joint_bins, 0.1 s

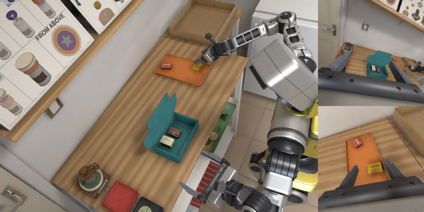R joints 96 74 -108 110 -138 51 69, 543 -382 108, 74 -15 -66, -19 -98 0, 74. L joints -1 58 77 137 -79 89 22, 294 363 393, 93 -30 -22, -27 -95 16, 110. Torso joints 429. Base. Camera 134 677 1203, 36 -49 -79, -90 -40 -16

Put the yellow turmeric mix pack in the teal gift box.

128 129 128 128 129 127 126 179 128 128 128 128 128 128 128 255 128 128 128 128
